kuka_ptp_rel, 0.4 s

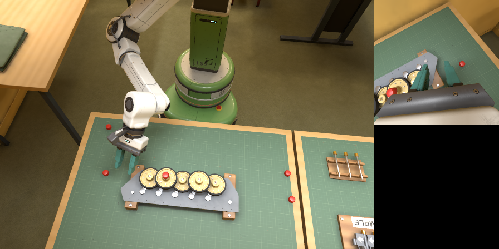R joints -104 -51 74 111 15 -70 -120, 873 -145 116, 61 -15 -78, -24 -97 0, 39. Torso joints 572. Base. Camera 1162 107 949, -50 -9 -86, -20 98 1

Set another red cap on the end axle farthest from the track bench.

PTP_REL {A1 3.44, A2 1.31, A3 0.59, A4 -9.05, A5 -1.33, A6 6.41, A7 0.42}
